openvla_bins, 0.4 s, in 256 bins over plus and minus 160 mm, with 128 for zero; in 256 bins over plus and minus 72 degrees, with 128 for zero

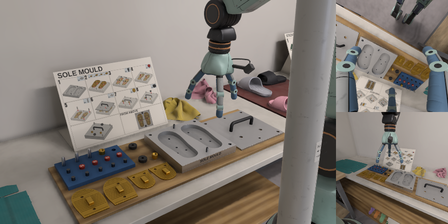R 135 -33 939, -3 90 44, -83 22 -51, 142, tips 0 -82 147, 71 41 147, -71 41 147. Base. Camera 657, 3 -90 -44

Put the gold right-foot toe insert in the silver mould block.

128 128 128 128 128 128 255 128 128 128 128 128 128 128 128 128 139 168 130
